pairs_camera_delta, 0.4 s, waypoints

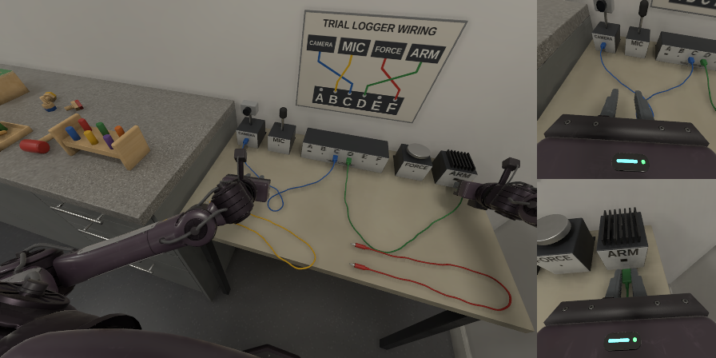R 614 23 717, 24 -14 96, 95 21 -21, 16. L -39 -1 648, 15 -23 96, 98 13 -12, 29. Base. Head 17 47. Camera 595, 0 -68 -74

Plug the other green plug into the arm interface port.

R: position x=-2 y=-1 z=+0 rotation rx=+0.0 ry=+0.0 rz=+0.1 grip=-16 | L: position x=+0 y=+0 z=+1 rotation rx=+0.0 ry=+0.1 rz=-0.1 | base forward=+0 left=+0 turn_left=+0.0 | head pan=-0.1 tilt=+0.0
